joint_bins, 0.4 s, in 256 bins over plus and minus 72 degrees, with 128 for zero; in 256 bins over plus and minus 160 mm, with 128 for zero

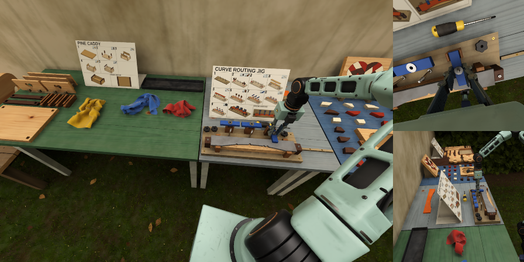R joints 42 54 46 94 -47 53 12, 558 -100 897, 0 0 -100, 18 -98 0, 25. Torso joints 400. Base. Camera -8 155 1529, 58 16 -80, 27 -96 0

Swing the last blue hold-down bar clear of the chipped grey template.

129 122 130 127 133 133 128 26 128 128 128 128
